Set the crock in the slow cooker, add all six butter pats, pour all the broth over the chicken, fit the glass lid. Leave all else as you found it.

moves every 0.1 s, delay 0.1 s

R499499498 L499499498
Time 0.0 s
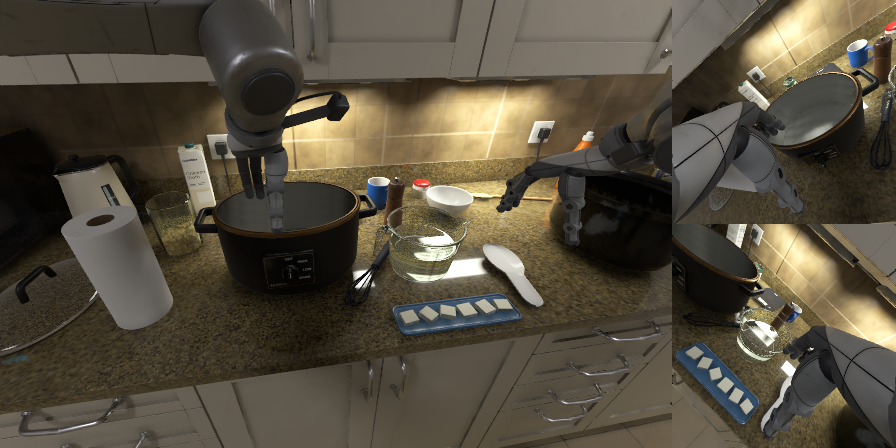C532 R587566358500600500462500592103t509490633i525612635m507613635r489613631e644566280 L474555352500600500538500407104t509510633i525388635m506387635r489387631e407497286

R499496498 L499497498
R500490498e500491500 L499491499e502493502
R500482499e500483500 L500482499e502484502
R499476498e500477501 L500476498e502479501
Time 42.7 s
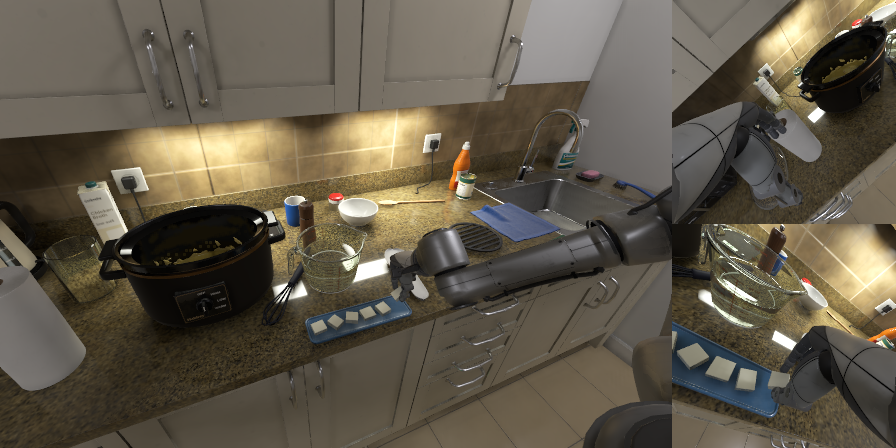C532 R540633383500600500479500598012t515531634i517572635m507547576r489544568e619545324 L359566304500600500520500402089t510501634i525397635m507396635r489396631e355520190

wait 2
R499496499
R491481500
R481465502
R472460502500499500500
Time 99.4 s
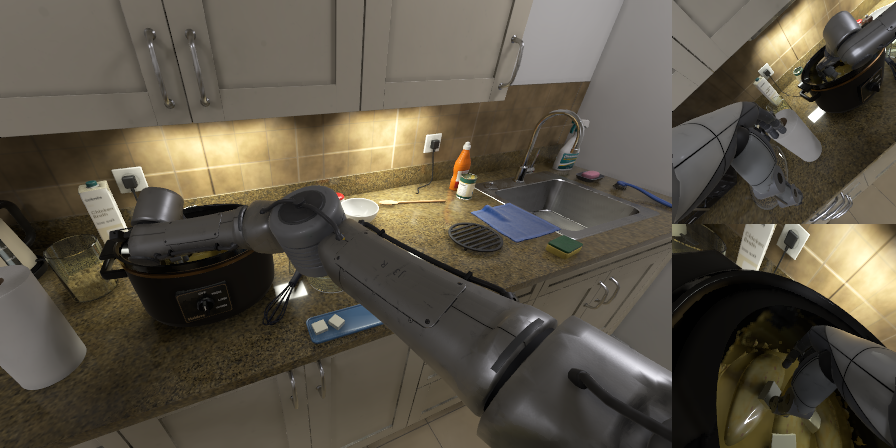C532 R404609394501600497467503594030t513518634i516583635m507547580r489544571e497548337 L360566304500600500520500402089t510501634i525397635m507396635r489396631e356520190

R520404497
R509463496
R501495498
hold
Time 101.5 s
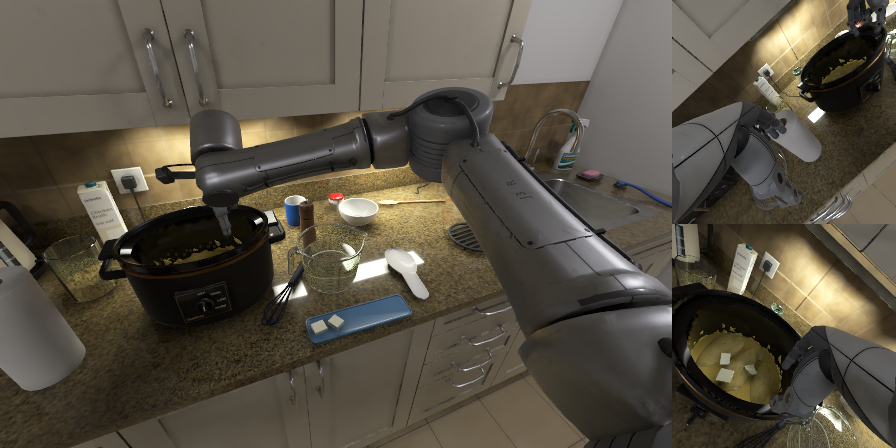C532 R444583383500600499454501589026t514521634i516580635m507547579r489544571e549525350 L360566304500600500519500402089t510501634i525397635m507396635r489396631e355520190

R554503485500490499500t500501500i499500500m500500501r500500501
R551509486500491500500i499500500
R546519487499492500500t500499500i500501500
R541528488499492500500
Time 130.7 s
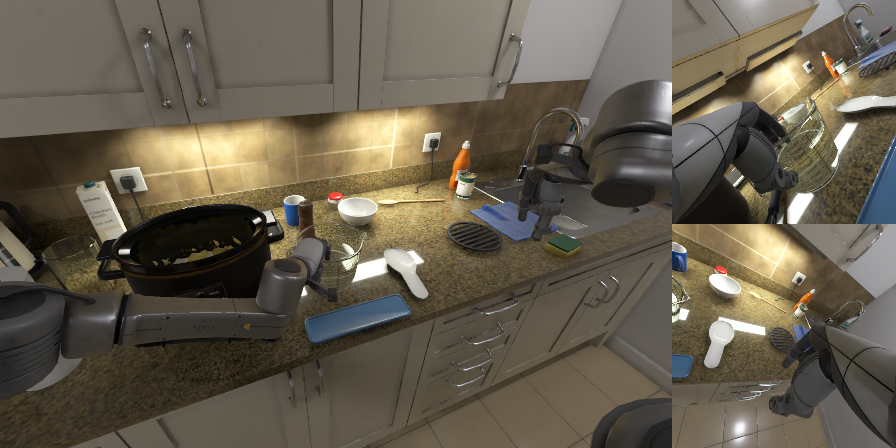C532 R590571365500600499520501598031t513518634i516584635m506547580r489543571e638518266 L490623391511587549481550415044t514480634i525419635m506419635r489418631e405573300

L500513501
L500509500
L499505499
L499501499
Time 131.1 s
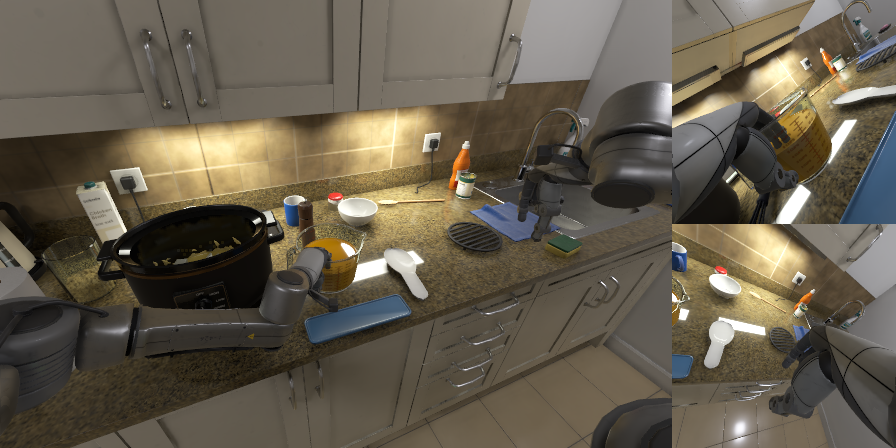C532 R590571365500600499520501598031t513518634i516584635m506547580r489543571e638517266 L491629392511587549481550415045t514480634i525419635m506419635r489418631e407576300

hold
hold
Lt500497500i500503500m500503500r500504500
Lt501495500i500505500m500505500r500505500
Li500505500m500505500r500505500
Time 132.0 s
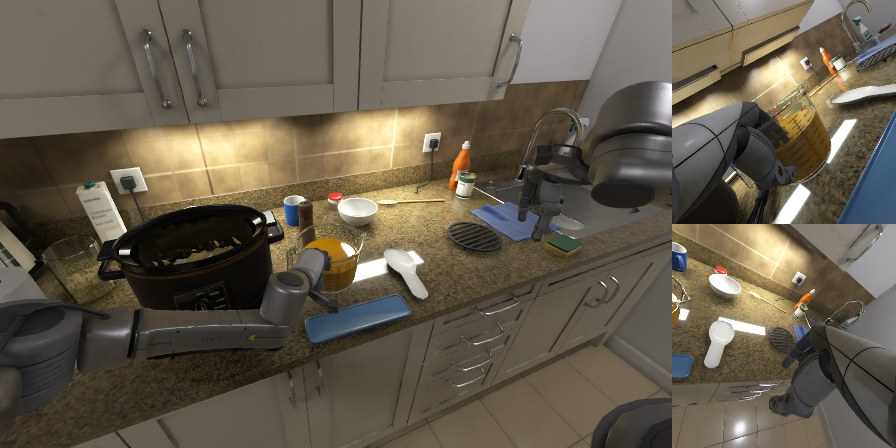C532 R590571365500600499520501598031t513518634i516584635m506547580r489543571e638517266 L491629392511587549481550415029t515473634i525428635m506429635r489427631e407576300

Lt501496500i500505500m500505500r500505500
Li500501500m500505500r500505500
Lt501496500i500499500m500505500r500505500
Lt501496500m500505500r500501500
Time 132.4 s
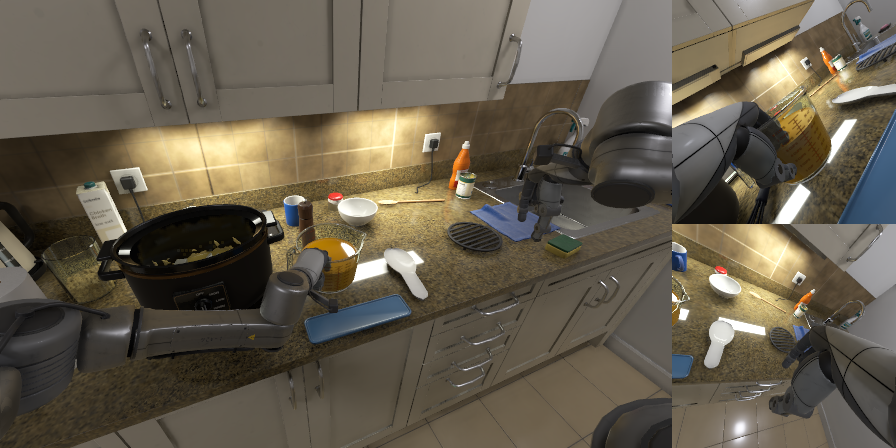C532 R590571365500600499520501598031t513518634i516584635m506547580r489543571e638517266 L490629392511587549481550415020t515469634i525431635m506435635r489434632e407576300

Lt501496500m500505500r500499500
Lt501496500m500505500
Lt501496500m500505500
Lm500501500
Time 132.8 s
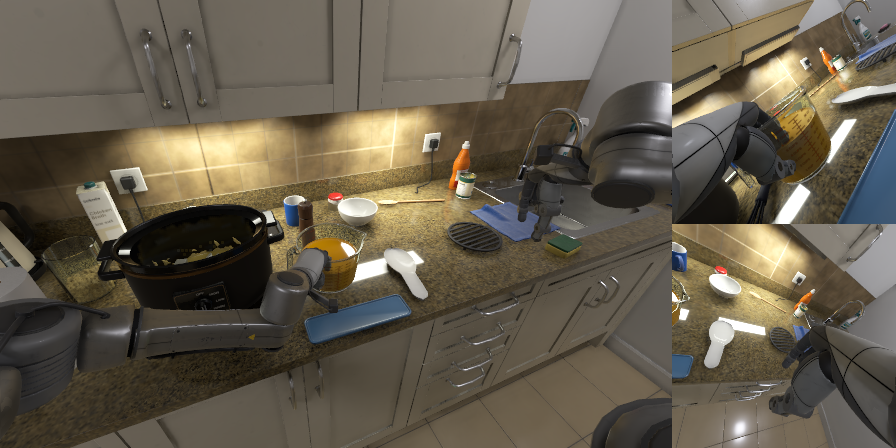C532 R590571365500600499520501598031t513518634i516584635m506547580r489543571e638517266 L491629392511587549481550415012t516464634i525430636m507440636r489432632e407576300

Lt500497500
Lt500497500
Lt500497500
Lt500499500
Lt501487496i499509498m500506498r500503499
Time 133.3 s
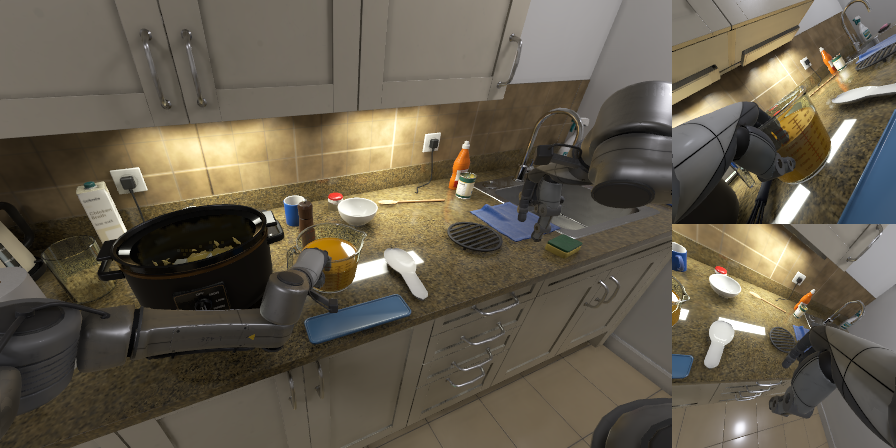C532 R590571365500600499520501598031t513518634i516584635m506547580r489543571e638517266 L490629392511587548481550415010t517461634i525430636m507439636r489432632e407576300

Lt503473488i498517494m499511495r500505498
Lt505463480i497522491m499514493r500506498
Lt504464481i498517493
Lt504465481
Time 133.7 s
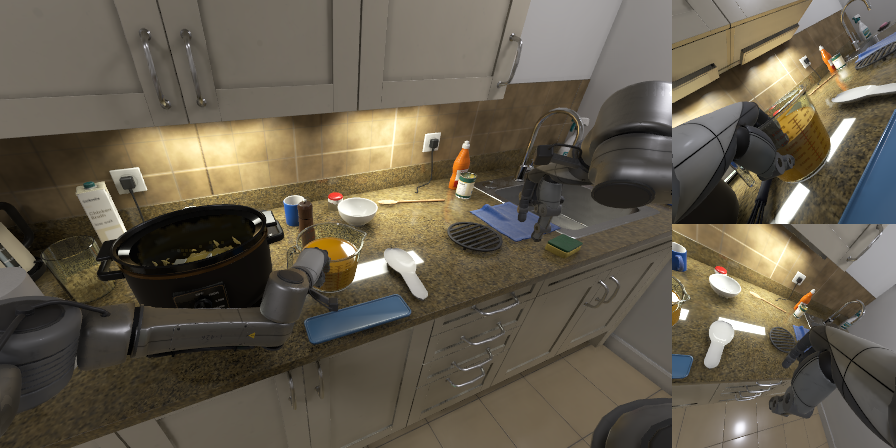C532 R590572364500600499520501598031t513518634i516584635m506547580r489543571e637517265 L490629392510588547481548415001t517457633i523440632m506441636r489434631e407575300

Lt504466481
Lt504465481m499514493
Lt504465481
Lt504465481m499515493
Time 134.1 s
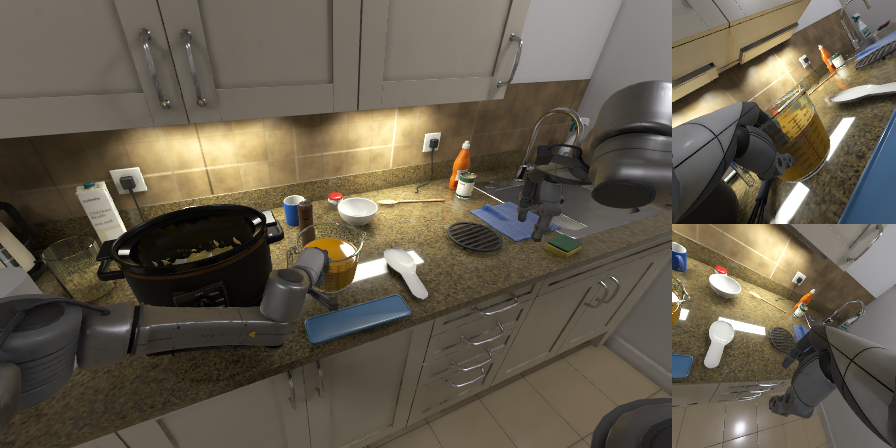C532 R590571364500600499520501598031t513518634i516584635m506547580r489543571e638517265 L490629392510588547481548414001t517457633i524440632m506440636r489434631e407575300

Lt504465481
Lt504465481
Lt504465481i498515494
Lt504465481
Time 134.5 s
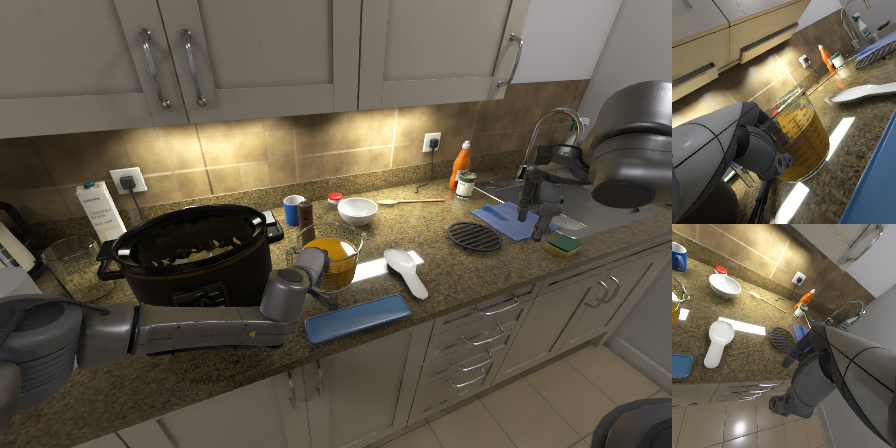C532 R590571364500600499520501598031t513518634i516584635m506547580r489543571e638517265 L490629392510588547481548414000t517457633i523440632m506441636r489434631e407575300

Lt504465481
Lt504464481
Lt504464481
Lt504464481
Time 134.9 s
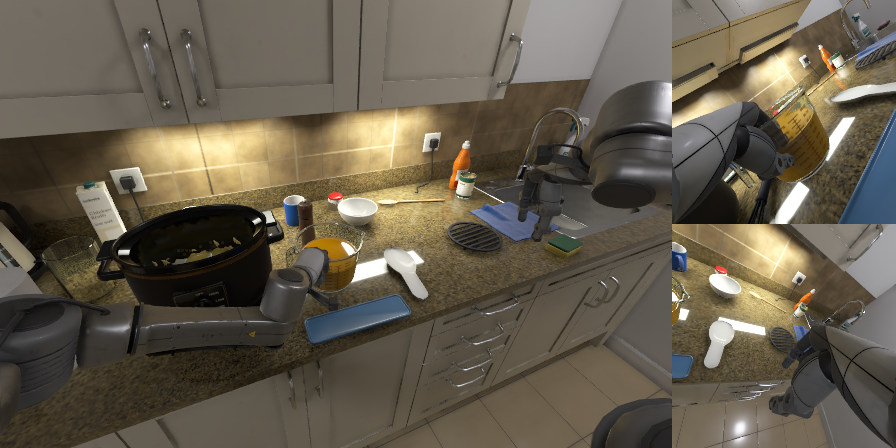C532 R590571364500600499520501598031t513518634i516584635m506547580r489543571e637517265 L490629392510588547481548414000t517457633i523440633m506441636r489434631e407575300

L500496496505500499500t505464481
L500492496508500498500t505464481
L501487496511500498500t505464480r500504499
L503482496513500497500t505462480m500514493
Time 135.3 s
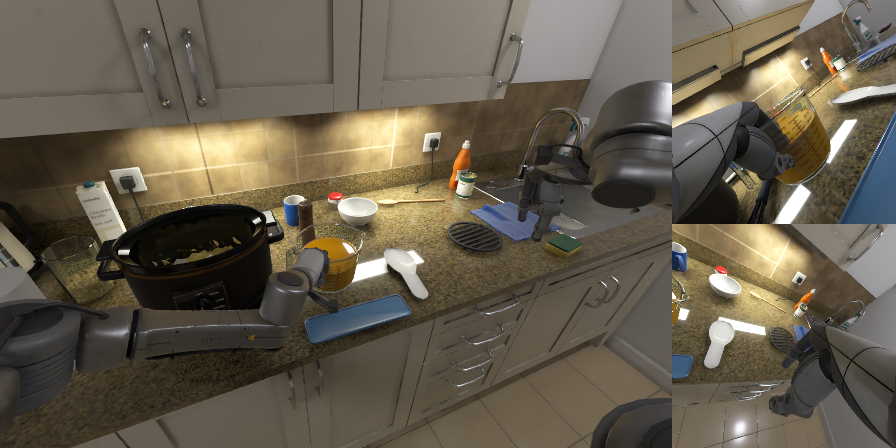C532 R590571364500600499520501598031t513518634i516584635m506547580r489543571e638517265 L491628391511585551482552417001t517460634i523442632m505443636r489436631e406577299

L505479496514500497500t505461479r500504499
L507478496514500497500t506457478m500512493e502511497
L508470493512501498500t506454478i499512496r500503499
R500498497 L508470494510501498500t507454477
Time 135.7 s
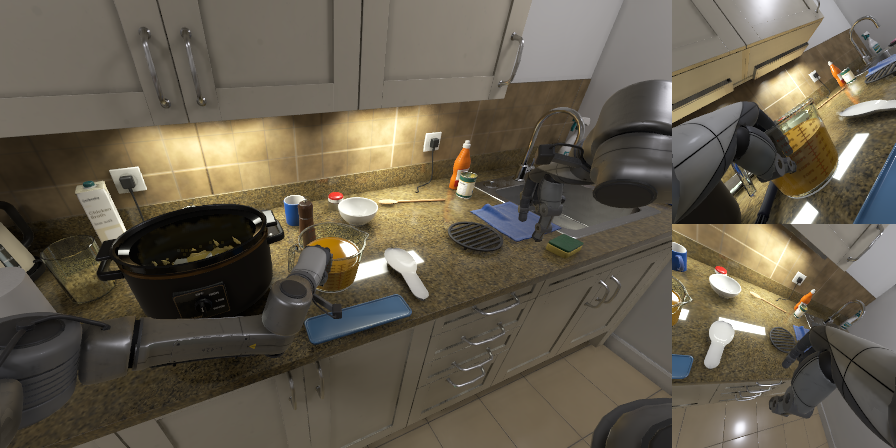C532 R591571364500600499520501598031t513518634i516584635m506547580r489543571e638517264 L494621391513578561483563424004t516465635i522442632m507446635r489438630e406580298

L507474496509500499500t506454477i500514494
L507473497t507452477
L506474497t507451477i499514494
L504479496t507451477e504500502
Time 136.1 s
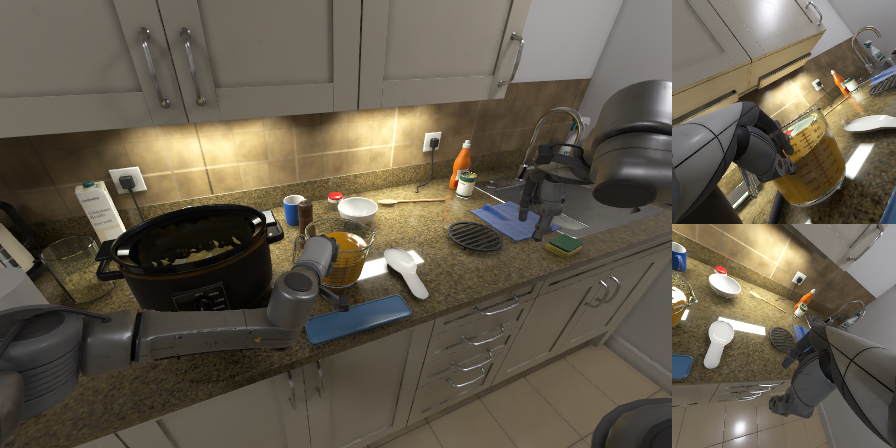C532 R591572364500600499520501598031t513518634i516584635m506547580r489543571e638517264 L497614391513577563483564425006t515467636i524444632m507447635r490437631e407577299

L501485496t507451476i497512495e503503501
L499490496t507451476i498512495e503506500
Lt507451476e502507499
Lt507451476e502507499
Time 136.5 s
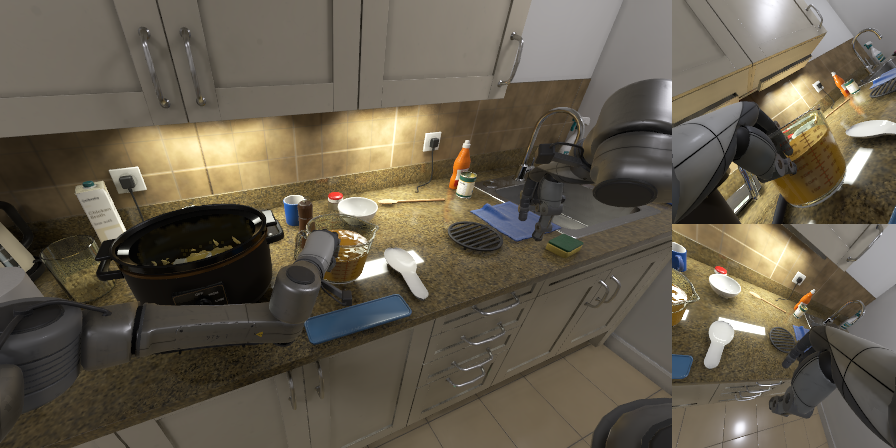C532 R590571364500600499520501598031t513518634i516584635m506547580r489543571e638517264 L497612391513577563483564425006t515468636i523443632m507447635r490437631e408576300

L500492496508500498500t507451476
L499491495509500498500t507451476e502508499
L499491495t507450476
Lt507450476
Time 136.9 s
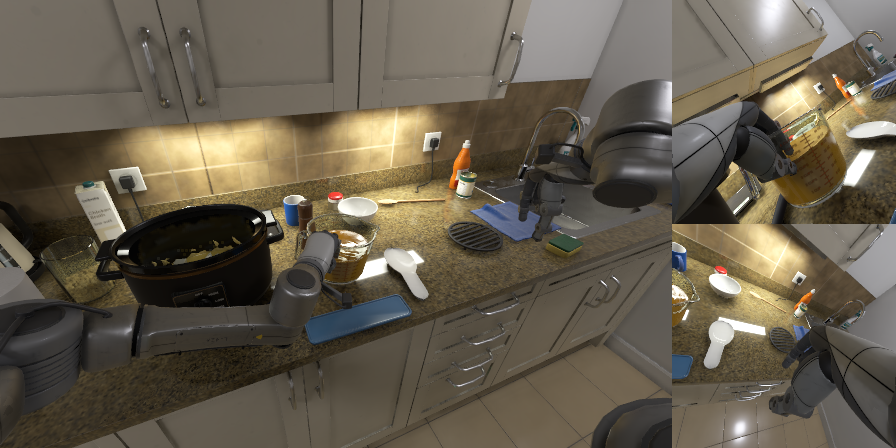C532 R590571364500600499520501598031t513518634i516584635m506547580r489543571e638517264 L497612391514575565484566427007t515468636i524443632m507447635r490437631e408576299

Lt507450476
Lt507450476
L499492496507500498500t507450476
Lt507450476
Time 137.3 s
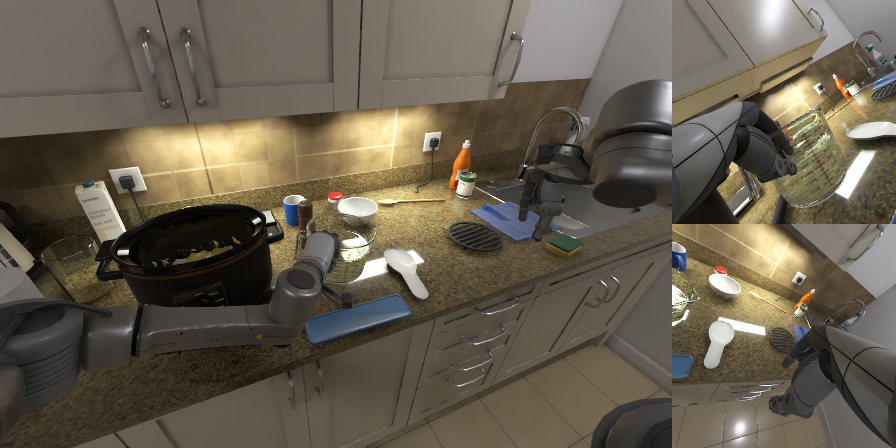C532 R590571364500600499520501598031t513518634i516584635m506547580r489543571e638517264 L497612391514575565484567427007t515468636i524443632m507447635r490437631e408576299

L500485495508500498500t507450476
L502468492509499495500t507450476
L502451490511497492500t507450476e499492502
L501446489511497493500t507449476e500485504
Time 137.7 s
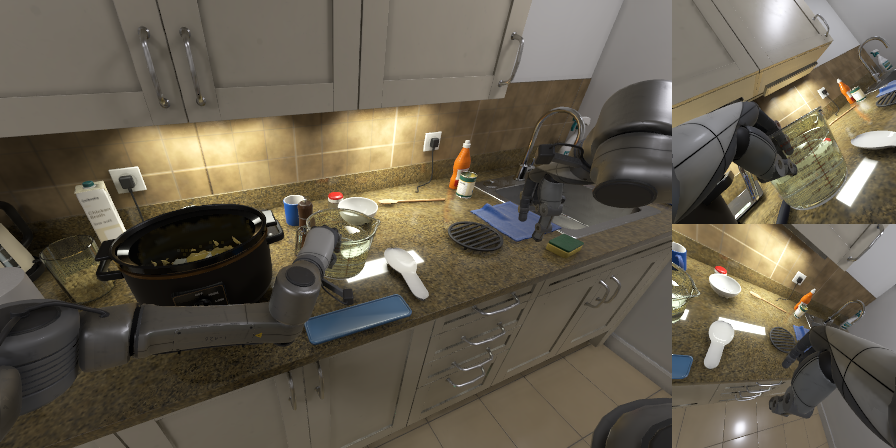C532 R591571364500600499520501598031t513518634i516584635m506547580r489543571e638517264 L498602389517571568489570430008t515469636i524443632m507448635r490437630e407574299

L499446490509497495500t507449476e499484503
L496445492507497497500t507450476e499481503
L494443493507497498500t507449476e498476503
L492444492507497498500t507449476e497475502
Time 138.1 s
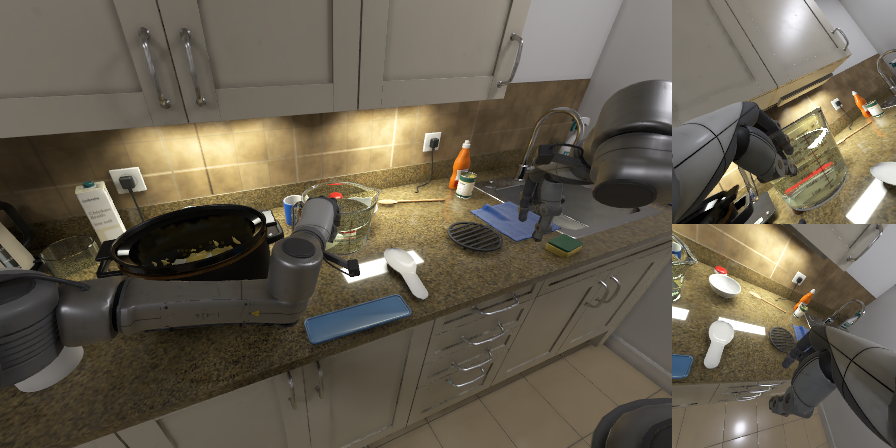C532 R590571364500600499520501598031t513518634i516584635m506547580r489543571e638517264 L497581388516569571495572431008t515469636i524443632m507448634r489437630e405562301

L489448490507497499500t507449476e495479500
L483455489507497499500t507449476e489480497
L477462488506497499500t507449476e483482493
L470470487506497499500t507449476e479489489
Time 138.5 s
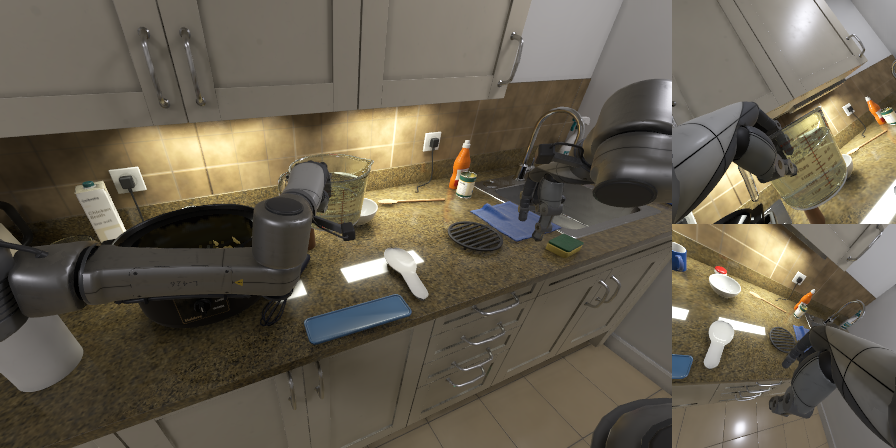C532 R590571364500600499520501598031t513518634i516584635m506547580r489543571e637517264 L490565385514569572498572431008t515469636i524443632m507448634r489437630e399550299

Re500501505 L464478485506497499500t507449476e474499486
Re500501505 L458485484t507449476e469505482
Re500501505 L454489483506498500500t507449476e465506478
L452492482507497500500t507449476e464504474
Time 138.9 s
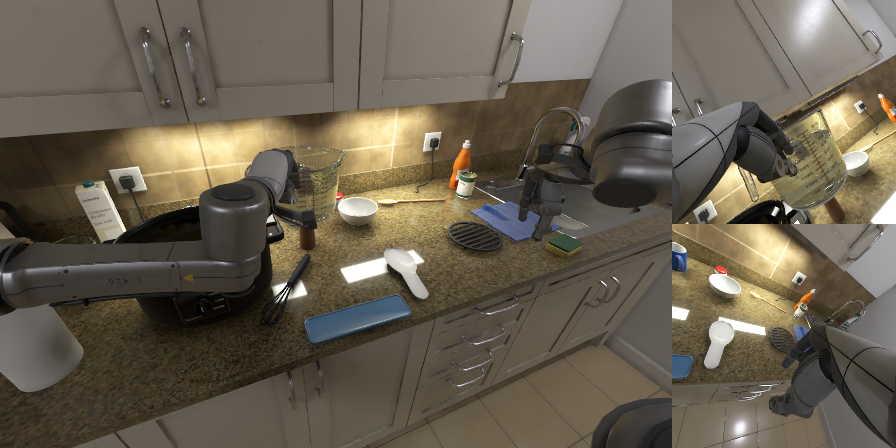C532 R591571364500600499520501598031t513518634i516584635m506547580r489543571e638518264 L473561379511569572501572431008t515469636i524443632m507448634r489437630e385549290

Re500502505 L452493481t507449476e466507472
Re500501505 L452494482506498499500t507449476e466509470
L452494482506498499500t507449476e467504466
Re501502505 L452494482506498500500t507449476e470507466
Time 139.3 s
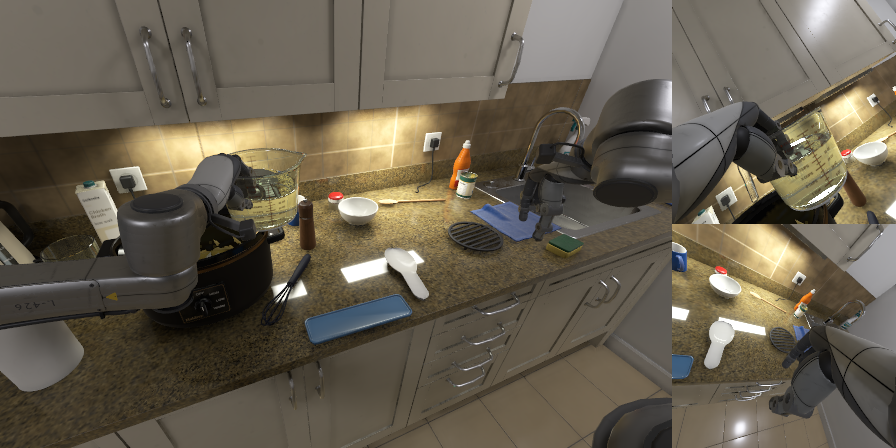C532 R591571364500600499520501598031t513518634i516584635m506547580r489543571e638518264 L452561373509568573504573431008t515470636i524443632m507448634r489438630e370547276

Re500501506 L451493481506497500500t507449476e472510465
L451493481506497500500t507449476e473504461
L452493482506498500500t507449476e476503460
Re500502506 L452493482506498500500t507449476e478509461
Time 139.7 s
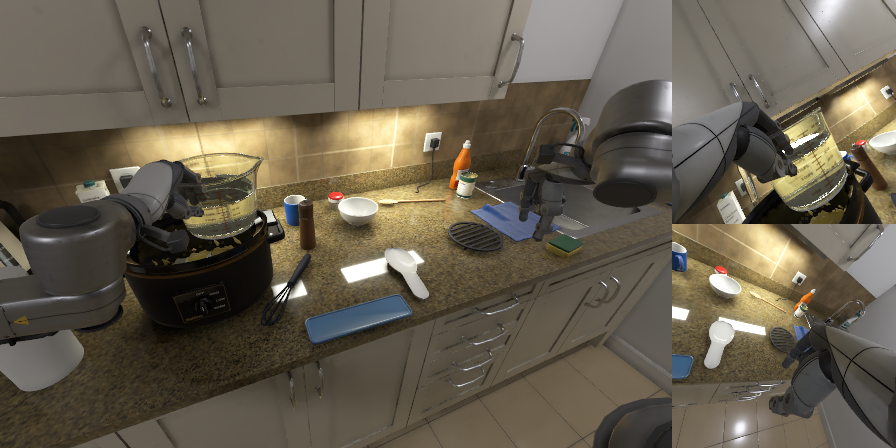C532 R591571364500600499520501598031t513518634i516584635m506547580r489543571e639518265 L430561367507568573506572431008t515469636i524443632m507448634r489438630e358546259

Re500501506 L453493482506498500500t507449476e481510461
L453493482506498500500t507449476e484503459
Re499498504 L453493482506498500500t507449476e486505461
L454492482506497501500t507449476e489503462
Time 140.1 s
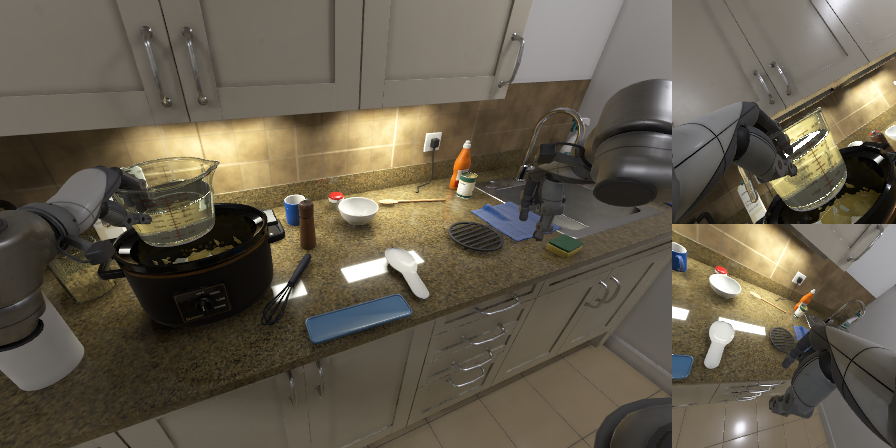C532 R591571364500600499520501598031t513518634i516584635m506547580r489543571e639518265 L409562361505569572508572431008t515470636i524442632m507448634r489438630e350545240

L457492483506497502500t507449476e492501466
L464493486504498503500t507449476e495500473
L472493489503498504500t507449476e497499481
L480491491502497506500t507449476e499496489
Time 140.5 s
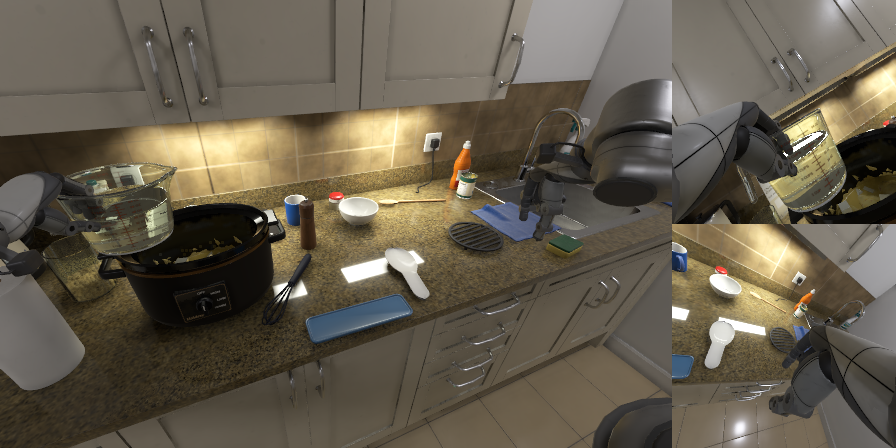C532 R591571365500600499520501598031t513518634i516584635m506547580r489543571e639518265 L392562356500571571508571430008t515470636i524442632m507448634r489438630e348542227

L487489493501497508500t507449476e501492495
L495487495500497510500t507449476e503494504
L500485496500497510500t507448476e503493508
L503483496501498510500t507449476e504492509
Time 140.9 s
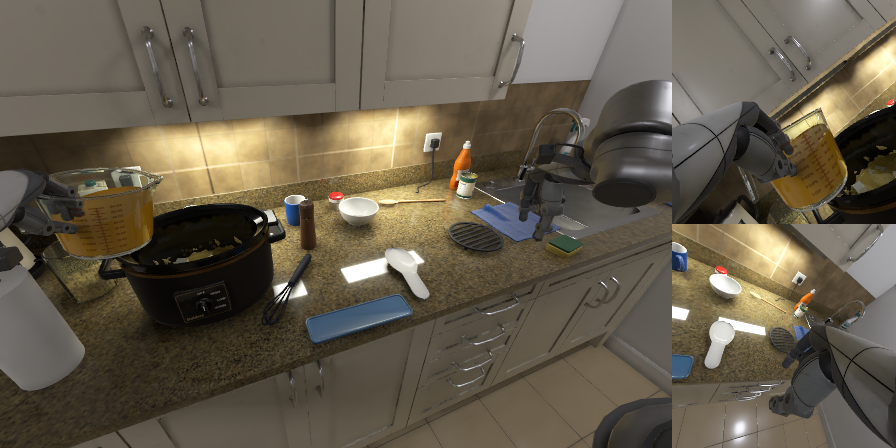C532 R591571365500600499520501598031t513518634i516584635m506547580r489543571e639518265 L388561355488576564503565424008t515470636i524443632m507448634r489437630e349536227

L504483496502498509500t507449476e504494509
L503485496502498508500t507449476e504498509
L502486496503499506500t507449476e503498507
L502488496504499504500t507449476r499505498e502500505
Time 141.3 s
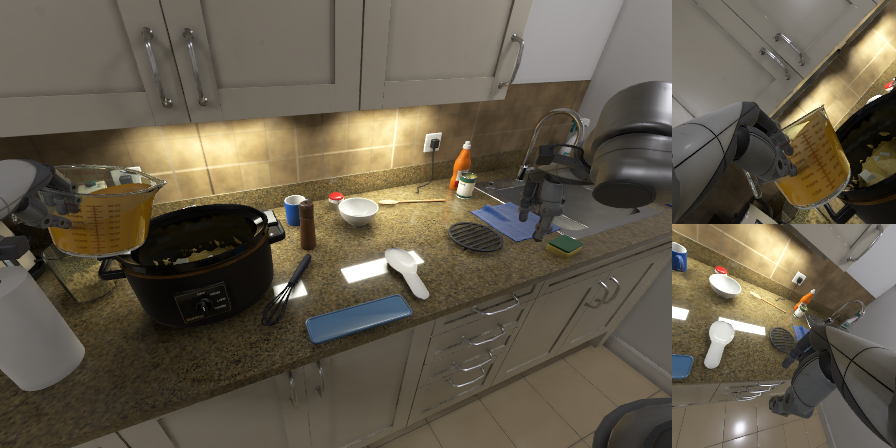C532 R591571364500600499520501598031t513518634i516584635m506547580r489543571e639518265 L387559355478577559498561420008t515470636i524444632m507447635r490435631e350531229

L502489496505499503500t507449476e502502505
Lt507449476e501505503
L501490496506500502500t507449476r499505498e500505502
Lt507449476e499506503
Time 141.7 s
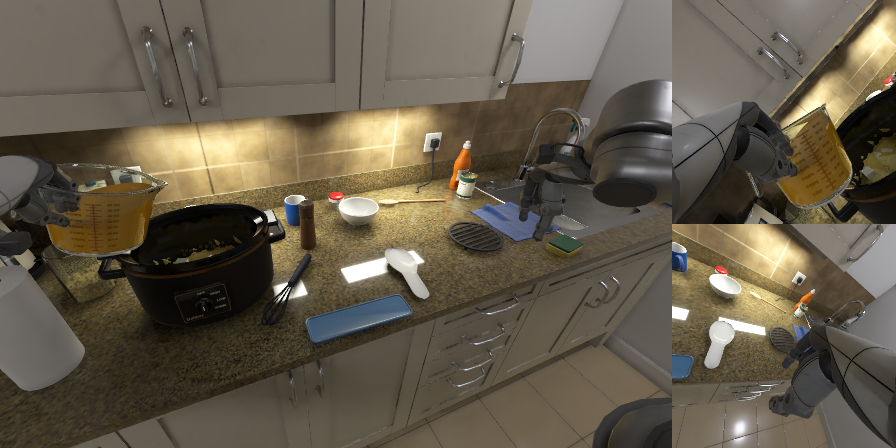C532 R591571364500600499520501598031t513518634i516584635m506547580r489543571e639518265 L388558355476577559497560420008t515470636i524445631m507447635r490434631e350530230

Lt507449476e499506503
Lt507449476e499507503
Lt507449476e499506503
L503490496506500502500t507449476r499505498e501506504
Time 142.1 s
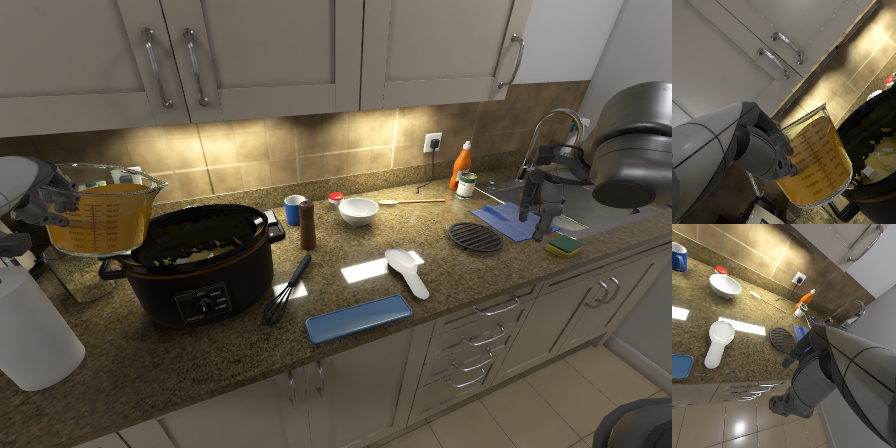C532 R591571364500600499520501598031t513518634i516584635m506547580r489543571e639518265 L387558355476577559497560420008t515470636i524445631m507447635r490433631e350530230

L504489496t507449476e501505504
Lt507449476e500505502
Lt507449476e499507501
Lt507449476r499505499
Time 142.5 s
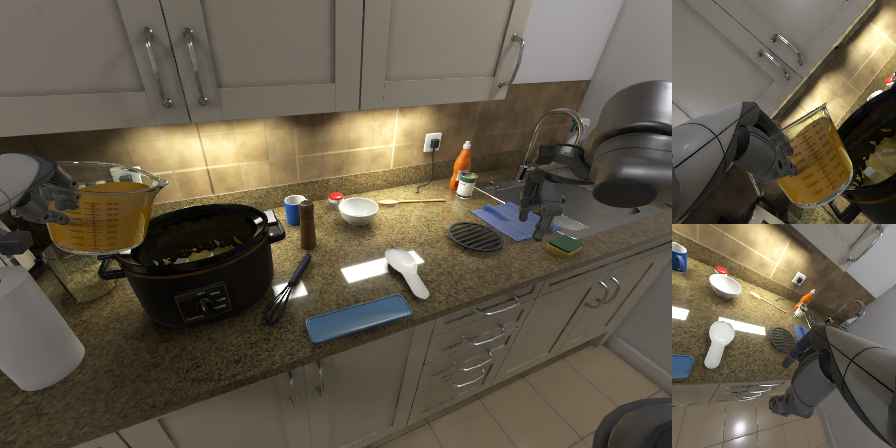C532 R591571364500600499520501598031t513518634i516584635m506547580r489543571e639518265 L388557355475577559497560420008t515470636i524445631m507447635r490433631e350530230

Lt507449476
L502490497505499503500t507449476
L503486499503497507500t507449476r499506498
L505482501501495510500t507449476
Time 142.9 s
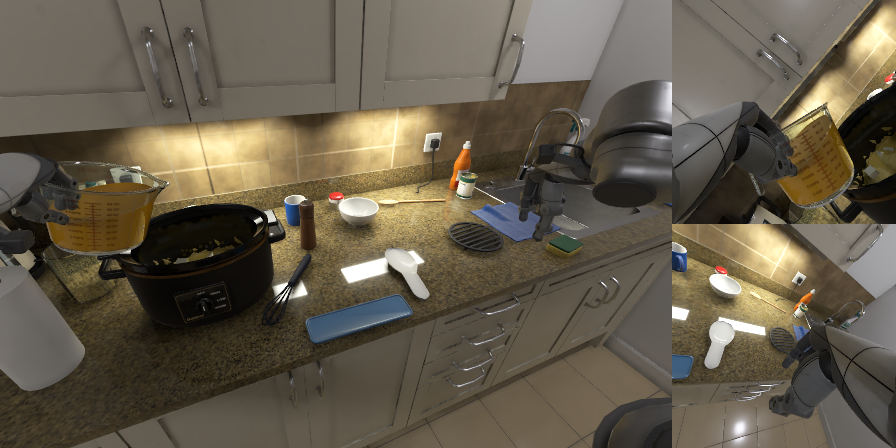C532 R591571365500600499520501598031t513518634i516584635m506547580r489543571e639518265 L388556355471577557496558419007t515470636i524445631m507447635r490432632e351528232

L506481502500494511500t507449476
L506482501500494512500t507449476
L506483501501494511500t507449476
L505484500502495510500t507449476r499507498
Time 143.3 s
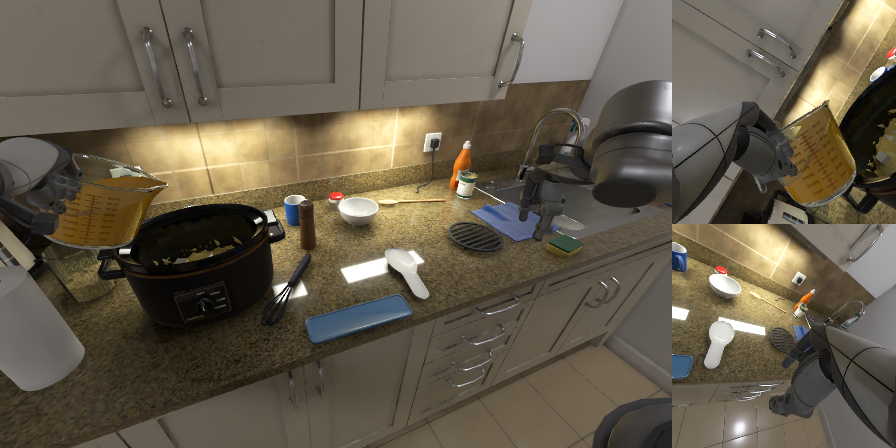C532 R591571364500600499520501598031t513518634i516584635m506547580r489543571e639518265 L389552357455576548495551414007t515469636i523446631m507446635r490430632e355523240

L504487499502496509500t507449476r499507498
L504489499502496508500t507449476
L504490498503497507500t507449476m498512493
L505491498504498506500t507449476r498509497
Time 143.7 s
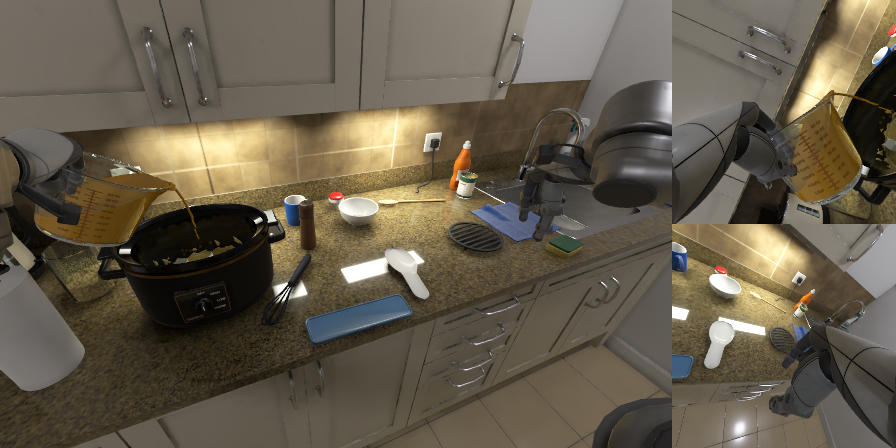C532 R591571364500600499520501598031t513518634i516584635m506547580r489543571e639518265 L389550358445572542494546412007t515469636i523447631m508445636r490427632e358520245

L505491497504497506500t507449476
L504491497503497507500t507449476
L504492498503498507500t507449476r498510497
L504492498504498506500t507450476r498510497
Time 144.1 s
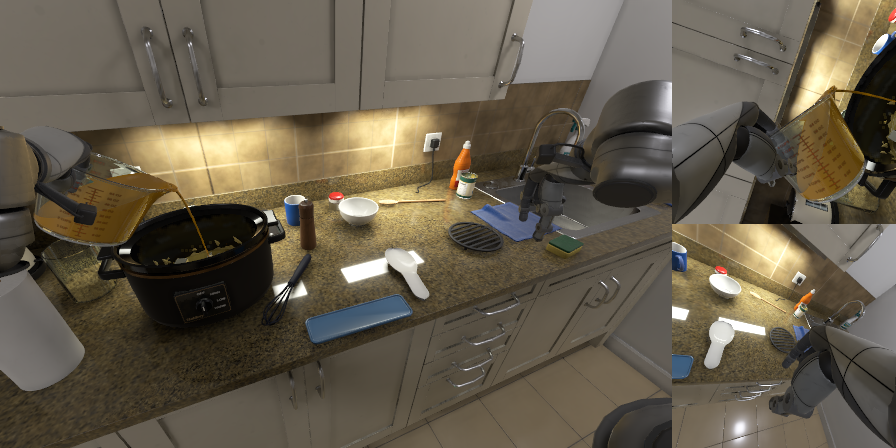C532 R591571364500600499520501598031t513518634i516584635m506547580r489543571e639518265 L390549358438569538494544410006t515469636i523448630m508444637r490425633e360519249

L504492498504498506500t507450476
L503493499503498507500t507450476
L503493499503499507500t507450476r499510497
L503493499503499507500t507450476e506496508
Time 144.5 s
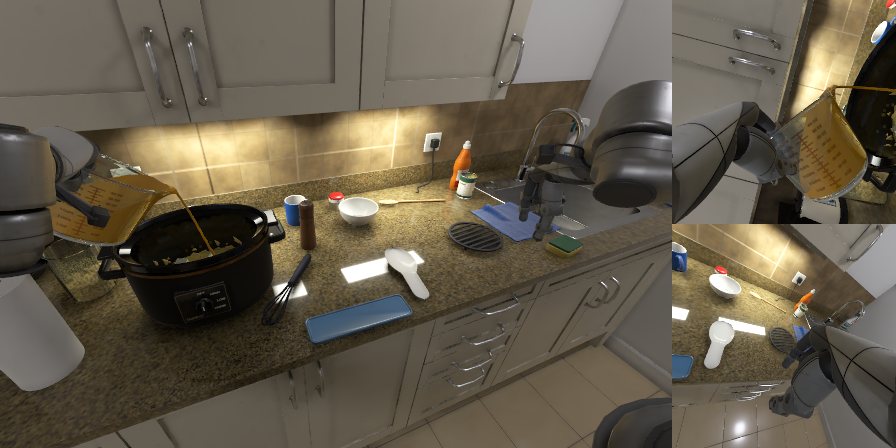C532 R591571364500600499520501598031t513518634i516584635m506547580r489543571e639518265 L390549359432564535492541409006t515468636i523448630m508444637r491423633e361518252

L502493499503499507500t507450476r498510497e506495508
L502493499503499507500t507451476e505499509
L502494499503499507500t507451476e504502509
L502494499503499507500t507451476r498511497e504502509
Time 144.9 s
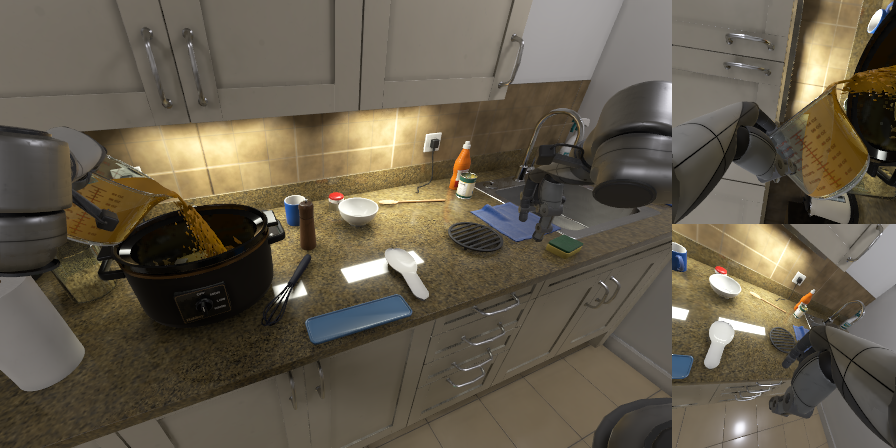C532 R591571364500600499520501598031t513518634i516584635m506547580r489543571e639518265 L390549360426559532490538408006t516467636i523448631m508442637r491422633e364516255

L502494499504499507500t507452476r498510497e504502509
L502494499504499507500t507452476e504502509
L502495499503498507500t507452477e504502509
L503495499503498507500t507452477e505502510
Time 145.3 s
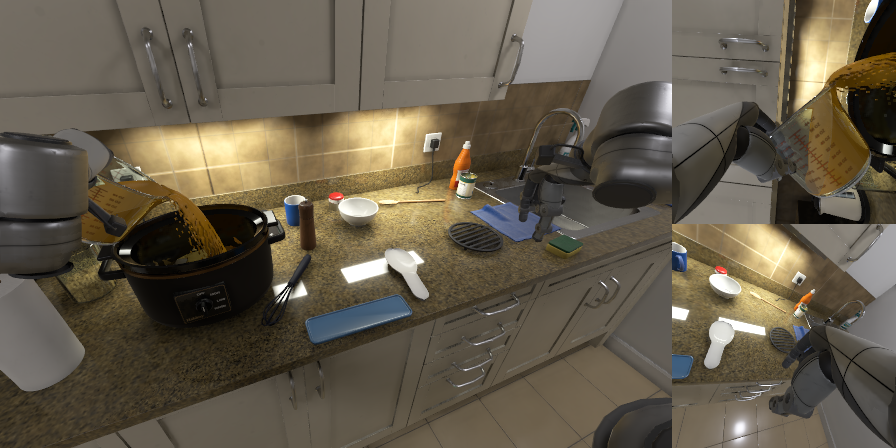C532 R591571364500600499520501598031t513518634i516584635m506547580r489543571e639518265 L390549361421553530489536407005t516466636i523448631m509441638r491420633e366516258

L503495499503498508500t507453477r497511497e505502510
L503495499503499508500t507453477r497511497e506501510
L502495499503498507500t507454477r497511497e505501509
L502495498503498507500t506454477e506502510
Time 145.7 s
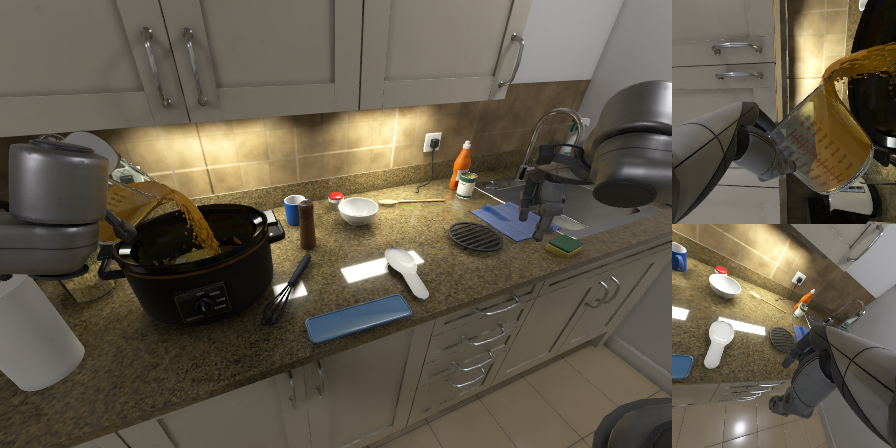C532 R591571364500600499520501598031t513518634i516584635m506547580r489543571e639518265 L390549362415546527488533407005t516465635i523447631m509440638r491419633e368515262

L502496499502498508500t506454477r497511497e506502511
L502496499502498508500t506454477e506502511
L502496499503498508500t506455477r497511497e506502510
L502497499503498508500t506455478r497510497e506503510
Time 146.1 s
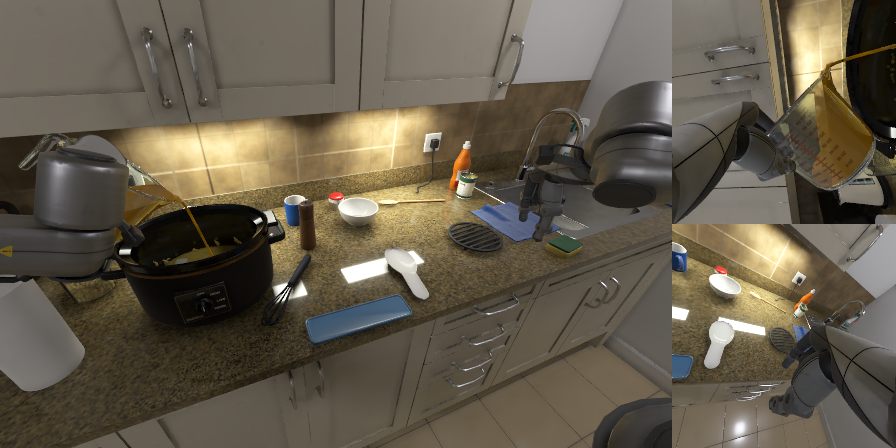C532 R591571364500600499520501598031t513518634i516584635m506547580r489543571e639518265 L390549362410537524487530406004t516463635i523447631m509439639r491418633e370515265

L502497499503498508500t506456478
L501497499503498508500t506456478
L501497499503497507500t506456478m496520489
L501497499503497507500t506456478
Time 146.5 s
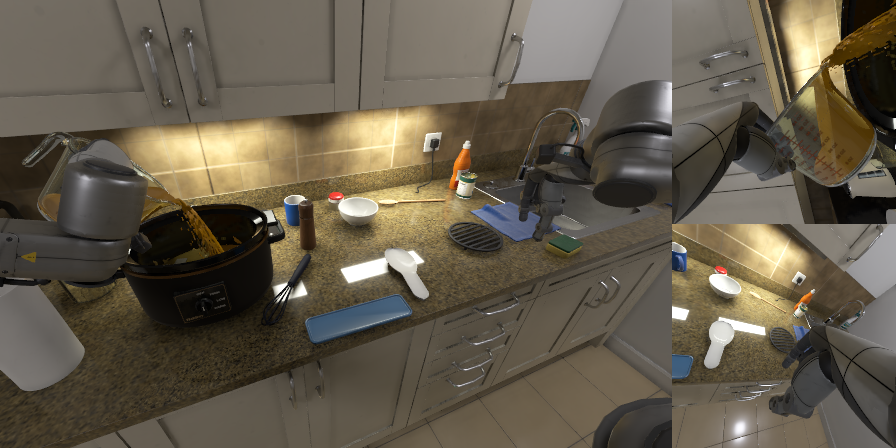C532 R591571364500600499520501598031t513518634i516584635m506547580r489543571e639518265 L390549363406528521487528405004t516463635i523448631m508438639r491417633e373515269

L502497499503498508500t506456478r498510497
L502497498503498508500t506456478
L501497498503498508500t506456478r500507498
L501497499503498508500t505456478r500506499
